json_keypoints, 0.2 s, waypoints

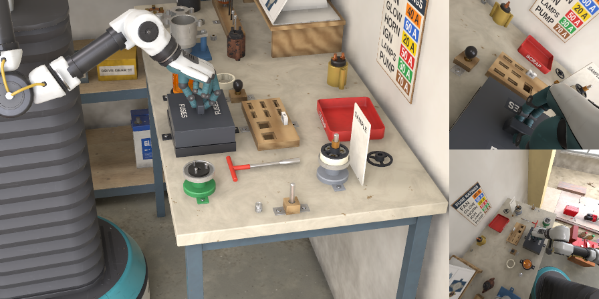R 408 -324 86, 3 -2 -100, 99 -12 4, 9, tips 15 35 124, 25 58 125, 7 59 125, -10 43 56, -22 41 51. Base. Camera 145 -1679 895, 19 80 -56, 97 -24 -1
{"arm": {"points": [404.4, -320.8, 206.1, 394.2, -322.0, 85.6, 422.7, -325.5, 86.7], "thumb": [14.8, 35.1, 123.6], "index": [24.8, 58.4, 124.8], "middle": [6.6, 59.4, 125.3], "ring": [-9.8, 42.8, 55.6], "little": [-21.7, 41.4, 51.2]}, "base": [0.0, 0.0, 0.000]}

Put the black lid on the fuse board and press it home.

{"arm": {"points": [403.2, -320.8, 189.4, 397.2, -322.3, 69.2, 417.1, -324.8, 69.9], "thumb": [24.3, 84.1, 90.6], "index": [18.3, 32.5, 110.9], "middle": [4.1, 31.6, 107.4], "ring": [-10.0, 42.3, 55.9], "little": [-21.0, 40.6, 51.9]}}
